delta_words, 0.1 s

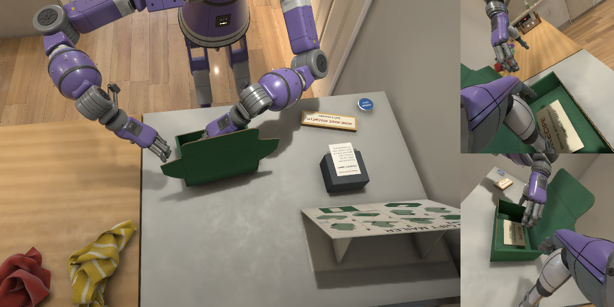R -251 879 474, -1 100 0, 94 1 -33, 96, tips 15 -12 123, 21 106 124, 4 106 125, -12 107 121. L -39 914 514, 0 100 0, 96 0 29, 96, tips 15 8 124, 21 -104 125, 4 -104 125, -12 -105 122. Base. Camera 1030, -1 89 46, 100 1 0

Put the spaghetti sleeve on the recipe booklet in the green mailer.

R right 1 tipaway 0t500500500i500500500m500500500r500500500 L right 53 down 1 away 19 ccw 9 close 12t500494500i500507500m500506500r500505500 B500500500
